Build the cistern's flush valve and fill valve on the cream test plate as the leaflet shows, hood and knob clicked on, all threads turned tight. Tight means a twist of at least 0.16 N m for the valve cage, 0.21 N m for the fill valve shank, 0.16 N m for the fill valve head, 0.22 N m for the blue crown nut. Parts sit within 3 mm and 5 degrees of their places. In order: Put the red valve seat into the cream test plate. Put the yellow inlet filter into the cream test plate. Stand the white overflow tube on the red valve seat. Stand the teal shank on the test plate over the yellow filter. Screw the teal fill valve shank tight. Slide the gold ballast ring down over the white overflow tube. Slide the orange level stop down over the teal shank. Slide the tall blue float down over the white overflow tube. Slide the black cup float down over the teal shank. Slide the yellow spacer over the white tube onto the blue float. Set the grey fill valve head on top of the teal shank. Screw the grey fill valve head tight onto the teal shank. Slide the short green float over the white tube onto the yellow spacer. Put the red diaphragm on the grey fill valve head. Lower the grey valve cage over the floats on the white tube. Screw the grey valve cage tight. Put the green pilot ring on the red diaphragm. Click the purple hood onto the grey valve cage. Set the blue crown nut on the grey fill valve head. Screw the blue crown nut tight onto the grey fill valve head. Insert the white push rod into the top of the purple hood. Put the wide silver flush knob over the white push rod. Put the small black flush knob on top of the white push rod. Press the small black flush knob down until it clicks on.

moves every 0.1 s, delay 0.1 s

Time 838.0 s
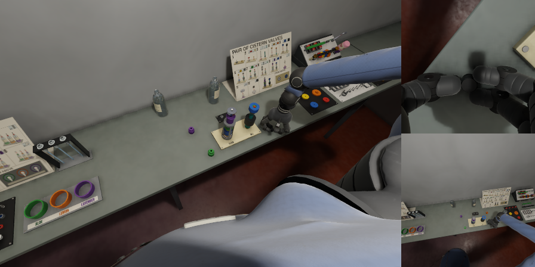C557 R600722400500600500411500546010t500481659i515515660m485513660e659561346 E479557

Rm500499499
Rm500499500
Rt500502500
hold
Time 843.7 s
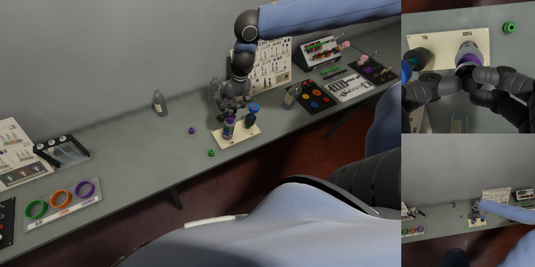C557 R536664389500600500404500471009t500482659i515514660m485513660e634540370 E479557

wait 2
Rt500501500i500499500m500499500
hold
Rt500499500i500501500m500501500
Rt500498500i500502500m500502500
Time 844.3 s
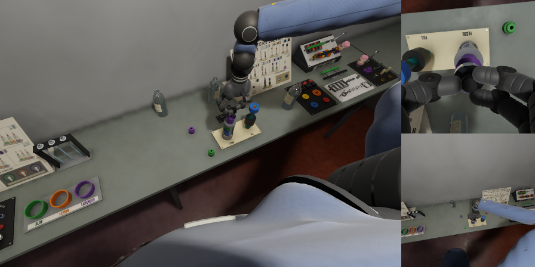C557 R536664389500600500404500471010t500481659i515515660m485513660e634540370 E479557

Rt500496500i500504500m500504500
Rt500495500i500505500m500505500
Rt500489501i500512500m500514500
Rt500485502i500519503m500520503
Rt500484510i500524516m500525516
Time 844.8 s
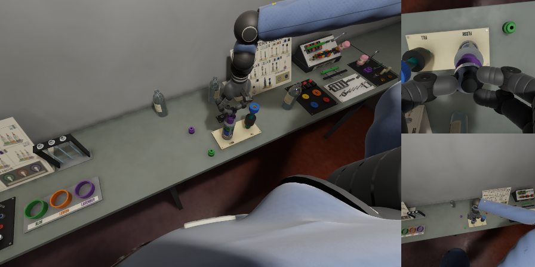C557 R536665389500600500404500471023t500475659i515521660m485520660e634540370 E479557

Rt500484515
hold
Ri500502503m500502503
hold
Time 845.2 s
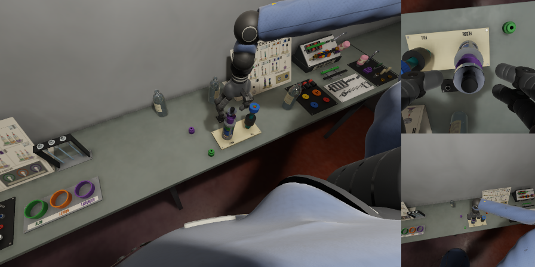C557 R536665389500600500404500471068t500454673i515545676m485545675e634540370 E479557

hold
hold
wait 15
R499499499
R499504499
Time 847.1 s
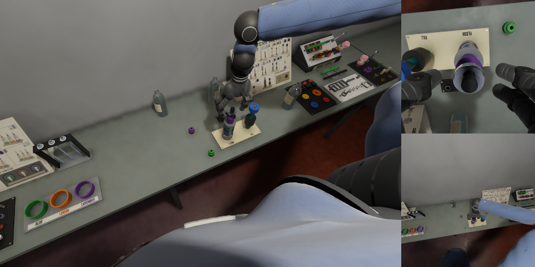C557 R536664389500600500404500471069t500453675i515545677m485545676e634540370 E479557

R499510499e499503501
R499516498
R499520499
R499524498
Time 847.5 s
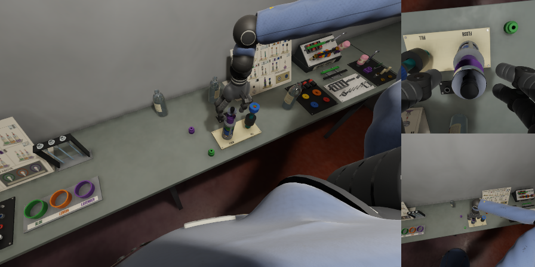C557 R536669389500600500404500471069t500453675i515545677m485545676e633541371 E479557

R500523498
R500522498
R499520499e498511503
R499519499e497509503
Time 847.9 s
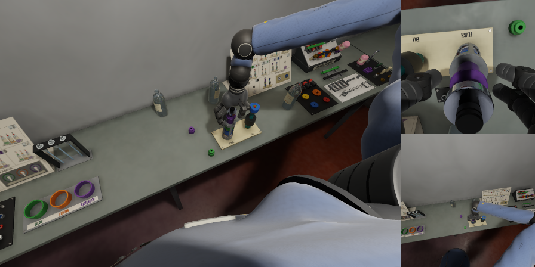C557 R536680389501600500404500471069t500453675i515545677m485545676e631547372 E479557

R499517499e498507502
R499515498e500508501
R499511499
R500509499
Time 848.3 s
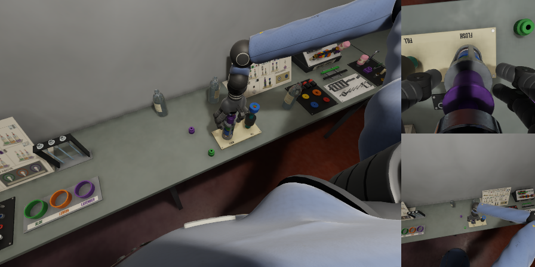C557 R536688389500600500404500471069t500453675i515545677m485545676e628550374 E479557

R501511498
R501513498
R501514498
R501515498
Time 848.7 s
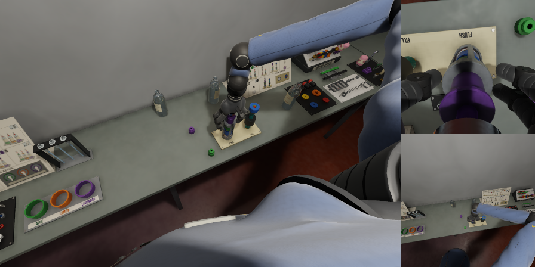C557 R536689390500600500404500471069t500453675i515545677m485545676e628551375 E479557

hold
hold
R502510497t500503495i500496494m500496494
R502504497t500505493i500495493m500495493
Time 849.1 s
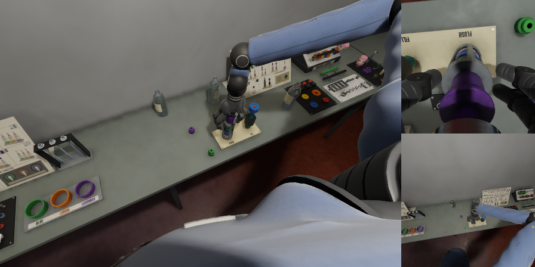C557 R535689391500600501404500470069t500453675i515545677m485545676e629551376 E479557

R501494497t500504493i500496493m500496493
R500483497t500505497i500499500m500499500
R499469497t500512498i500492499m500492499
R498460498t500501497i500499496m500499496e507480495
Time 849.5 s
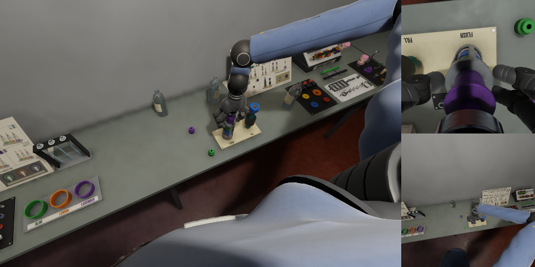C557 R536686389500600500404500471058t500459667i515540670m485540669e630550373 E479557

R499458497t500504501i500494498m500494498e508480494
R499460498t500493501i500503497m500503497e507483494
R500468499t500499500i500500499m500500499e505488495
R499477500t500509496i500493497m500493497e504489497
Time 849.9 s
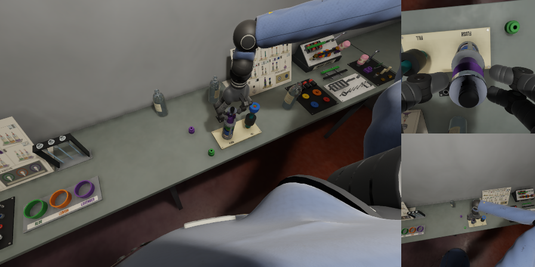C557 R536669389500600501404500471049t500464667i515535667m485535667e633541371 E479557

R499489499t500498498i500502500m500502500
R499495499i500504500
Rm500506501
hold
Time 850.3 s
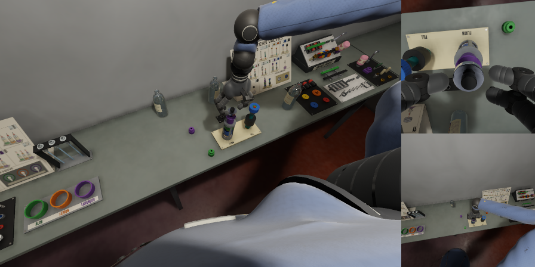C557 R536664389500600500404500471051t500463665i515536666m485536666e634539370 E479557

hold
hold
Rt500509494i500493494m500493494
Rt500513494i500488494m500488494
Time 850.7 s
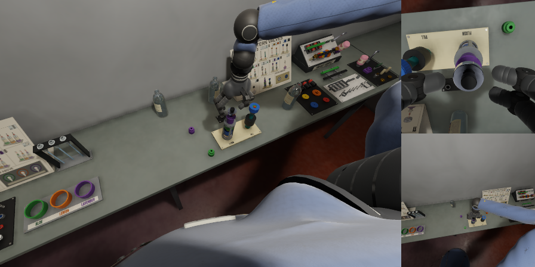C557 R536663389500600500404500471055t500460665i515538666m485538666e634539370 E479557

Ri500489495m500489495
Rt500505498
Ri500495500m500494500
Rt500501500i500495500m500495500
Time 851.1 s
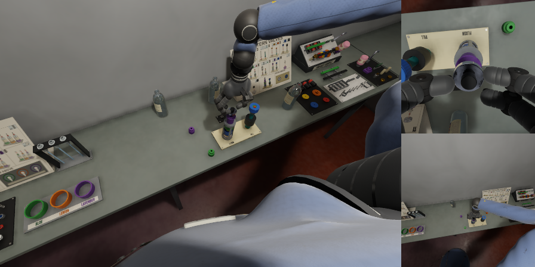C557 R536664389500600500404500471031t500473658i515526660m485526660e634539370 E479557

Rt500505500i500499500m500500499
Rt500511497i500496498m500497498
Rt500501500i500499500m500499500
Rt500504497i500493498m500493498
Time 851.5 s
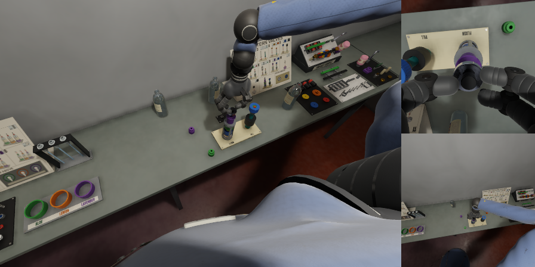C557 R536664389500600500404500471020t500480657i515522659m485522659e634539370 E479557

Rt500497501i500500501m500500501
Rt500503499i500497499m500497499
Rt500498502i500503501m500502501
Ri500502501m500502501
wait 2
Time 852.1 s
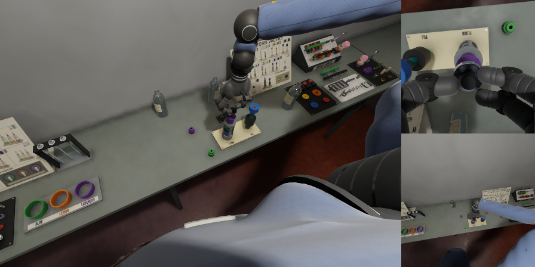C557 R536664389500600500404500471020t500478658i515521660m485521659e634539370 E479557

hold
Rt500499500
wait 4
R499500498
R499501498
R499502499
hold
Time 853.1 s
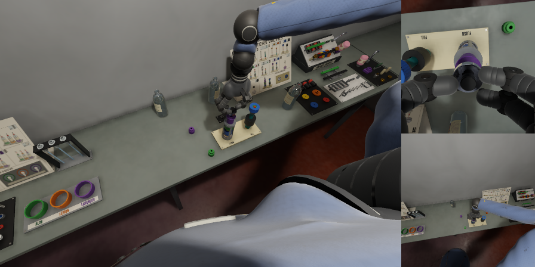C557 R536664389500600500404500471022t500477658i515521660m485521660e633539370 E479557

hold
hold
Rt500505500i500495500m500495500
hold
Ri500495500m500495500
